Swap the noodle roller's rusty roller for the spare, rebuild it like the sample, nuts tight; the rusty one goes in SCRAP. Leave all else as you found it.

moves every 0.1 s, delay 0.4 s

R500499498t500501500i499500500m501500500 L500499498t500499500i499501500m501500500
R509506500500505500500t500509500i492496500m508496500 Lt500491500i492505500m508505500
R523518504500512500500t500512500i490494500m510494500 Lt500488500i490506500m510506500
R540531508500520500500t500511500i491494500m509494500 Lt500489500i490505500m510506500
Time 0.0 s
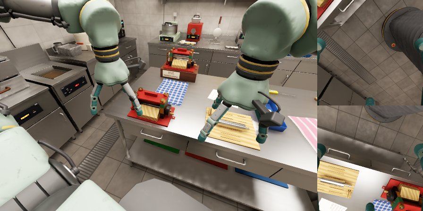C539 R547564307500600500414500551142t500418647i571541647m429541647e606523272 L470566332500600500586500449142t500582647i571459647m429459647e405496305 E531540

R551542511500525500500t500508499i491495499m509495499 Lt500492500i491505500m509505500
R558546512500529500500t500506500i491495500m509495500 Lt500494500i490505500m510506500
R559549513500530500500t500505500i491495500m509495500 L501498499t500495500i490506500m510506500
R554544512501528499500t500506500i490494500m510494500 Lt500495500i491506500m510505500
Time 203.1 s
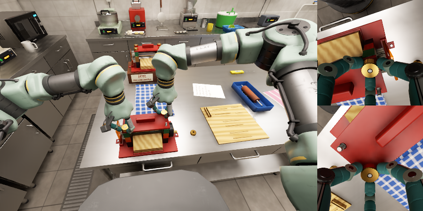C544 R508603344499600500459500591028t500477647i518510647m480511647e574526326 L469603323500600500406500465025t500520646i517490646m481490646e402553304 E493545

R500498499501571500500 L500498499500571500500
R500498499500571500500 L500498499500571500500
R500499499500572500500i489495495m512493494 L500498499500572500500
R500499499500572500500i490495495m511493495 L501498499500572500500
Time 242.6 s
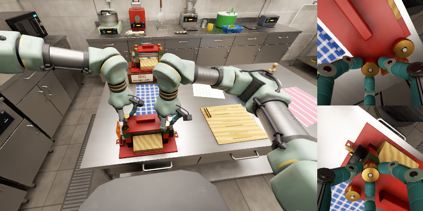C544 R510604329500600500405500470029t500478647i520512646m480511646e579558329 L467603338500600500514500401030t500523646i518489646m480488647e410522302 E493545

R500498499500423500500 L500498499500422500500t500501500
R500499499500422500500 L500498499500422500500i501500500
R501498499499422500500 L500498499500422500500i501500500
R501498499499422500500e501486497 L500499499500423500500e500505500
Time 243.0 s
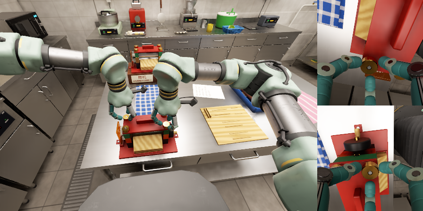C544 R510602329500600500462501407032t500476646i521512646m480512646e580550329 L467602338500600500585500447032t500524646i520488646m479488647e409523303 E493545

R500498499500423500500 L500499498500423500500
R500499498500423500500 L500499499500423500500
R500498498500423500500 L501498498500422500500
R500498499500423500500 L500498499500422500500
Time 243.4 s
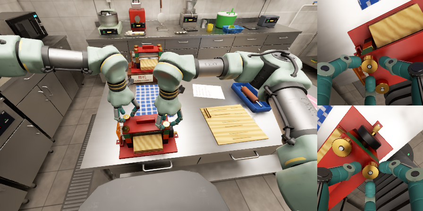C544 R510602329500600500548500412033t500475646i521512646m479512646e580542328 L467602338500600500594500533033t500525646i521488646m479488647e409525303 E493545

R500500499499422500500 L500500498500422500500
R500501499500422500500 L500501499500423500500
R500503499500422500500 L500503499500423500500
R500504499500423500500 L500504499500422500500
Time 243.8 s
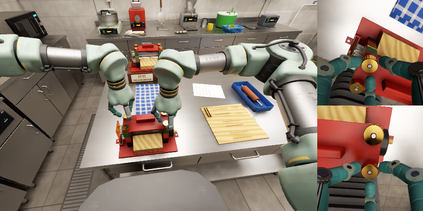C544 R510601329500600500598500482033t500475646i521512646m479512646e580536327 L467601338500600500534500594034t500525646i521488646m478488647e408525303 E493545

R500504499499423500500 L500504499500422500500
R500503499499423500500 L500503499500422500500
R500502499499423500500 L500502499500423500500
R500500499500422500500 L500501499500423500500
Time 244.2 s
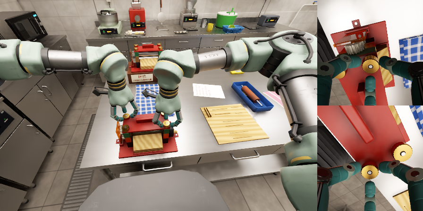C544 R510601329500600500576500565033t500475646i521512646m479512646e579531326 L467601338500600500449500586034t500525646i521488646m478488647e407529303 E493545

R500499499500436500500 L500500498500436500500
R500499498500459500500 L501499498500459500500
hold
hold
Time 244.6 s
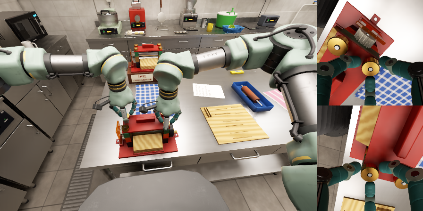C544 R510603329500600499498501600033t500475646i521512646m479512646e578528326 L467603338500600500401500514034t500525646i521488646m478488647e407533304 E493545

R501499499
L500499499
Rt500503500i497498500m503498500 Lt500497500i497502500m504502500
Rt500504500i496498500m504498500 L500499499500501500500t500496500i496502500
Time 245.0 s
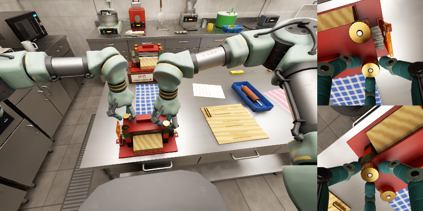C544 R510603329501600500444501583033t500475646i521512646m479512646e578526325 L467603338500600500409500458034t500525646i521488646m478488647e406536304 E493545

R500499499500502500500i496498500m504498500 L500498499500502500500i496502500m504502500
Rt500504500i500501500m504498500 Lt500496500i496502500m501501500
R500499499500503500500t500501499i496498498m502499499 L500498499500503500500t500498499i497502499m504502498
Rt500505498i492495496m506496497 Lt500495498i493504497m509505496
R500499499500506500500t500508496i487492494m510494494 L500499499500506500500t500492496i489506494m513507494
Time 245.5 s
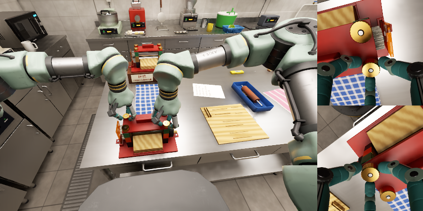C544 R510603329501600500443501582029t500477646i520511647m481511646e578526325 L467603338500600500409500458029t500522646i520489646m481489647e406536304 E493545

R500499499500525500500m510494495 L500499499500525500500m512507494
R501498498501547500500i488494495 L500499498500547500500i490506495
R501498498501564500500 L500498498500564500500
R500498498501570500500 L500498499500570500500i491507495
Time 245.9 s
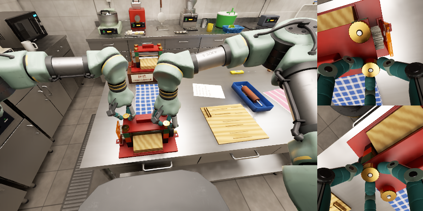C544 R510603329501600499446501584026t500479646i519511646m483510646e578526325 L467603338500600500408500460026t500521646i518490647m482490647e406536305 E493545

R500499499500572500500 L501498499500572500500t500492497
R500498499500573500500 L500498499500572500500
R500498499500573500500 L500498499500573500500i490507494
R500498499501573500500 L500498499500573500500t500490496i488507494m512507494
